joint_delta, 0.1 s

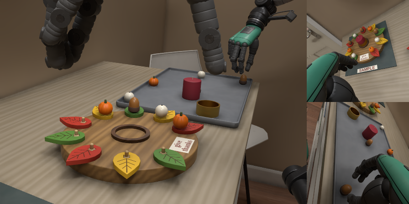R joints 75 134 -97 109 140 -60 -95, 183 -529 58, -1 0 -100, 70 72 0, 32, tips 15 24 124, 24 70 126, 7 71 126, -10 40 66, -22 39 60. L joints 58 78 -29 132 71 -87 47, 440 269 232, 0 0 -100, -100 0 0, 96, tips 15 12 123, 21 -106 124, 4 -106 125, -13 -107 122, -28 -104 102. Torso joints 235. Base. Camera 416 530 282, 4 -95 -32, -100 -7 6

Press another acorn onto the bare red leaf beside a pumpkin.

R502499489500498506494500t500500500i500500500m500500500r500500500l500500500 B500500500
